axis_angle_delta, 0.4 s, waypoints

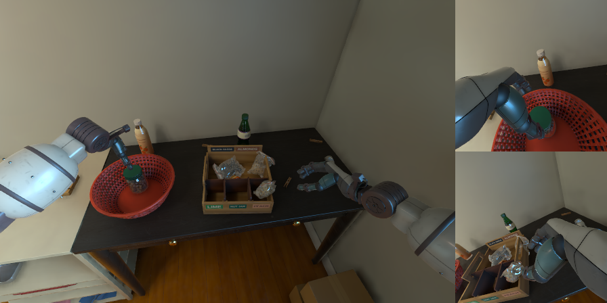R 675 -194 943, 12 81 -58, 99 -17 -2, 50, tips 21 23 153, 30 93 155, 6 93 155. L 695 515 947, 13 -15 -98, -75 -67 0, 100, tips 21 2 154, 30 -118 155, 5 -118 154. Base. Head 8 42. Camera 140 12 1533, 74 10 -67, 14 -99 0

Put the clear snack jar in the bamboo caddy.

right position: 0.0 0.0 0.0; gripper: 5.0; thumb: 0.0 0.0 0.0; middle: 0.0 0.0 0.0
left position: 0.0 -0.1 -7.7; rotation: -0.21 0.31 0.93 0.5; thumb: 0.0 0.0 0.0
